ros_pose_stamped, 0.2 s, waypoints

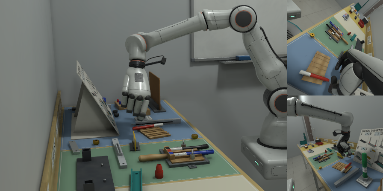R 627 -40 73, 17 -26 -95, -6 96 -27, 13, tips 24 42 155, 25 91 156, 9 61 105, -14 57 94, -31 55 85. Base. Camera 682 1458 483, -5 -98 -21, -100 6 -3
pose: {position: {x: 0.6267, y: -0.0396, z: 0.0731}, orientation: {x: -0.042, y: 0.987, z: -0.135, w: 0.082}}
gripper: {position: 0.0126}
thumb: {thumb_x: 0.0241, thumb_y: 0.0424, thumb_z: 0.1548}
index: {index_x: 0.0248, index_y: 0.0910, index_z: 0.1563}
middle: {middle_x: 0.0092, middle_y: 0.0614, middle_z: 0.1050}
ring: {ring_x: -0.0139, ring_y: 0.0571, ring_z: 0.0939}
little: {little_x: -0.0306, little_y: 0.0551, little_z: 0.0846}
base: {forward: 0.0000, left: 0.0000, turn_left: 0.000}

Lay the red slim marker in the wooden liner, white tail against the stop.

pose: {position: {x: 0.6462, y: -0.0592, z: 0.0473}, orientation: {x: -0.177, y: 0.971, z: -0.125, w: 0.104}}
gripper: {position: 0.0127}
thumb: {thumb_x: 0.0239, thumb_y: 0.0421, thumb_z: 0.1541}
index: {index_x: 0.0247, index_y: 0.0910, index_z: 0.1564}
middle: {middle_x: 0.0092, middle_y: 0.0616, middle_z: 0.1053}
ring: {ring_x: -0.0140, ring_y: 0.0572, ring_z: 0.0935}
little: {little_x: -0.0304, little_y: 0.0550, little_z: 0.0845}
base: {forward: 0.0001, left: -0.0005, turn_left: 0.000}
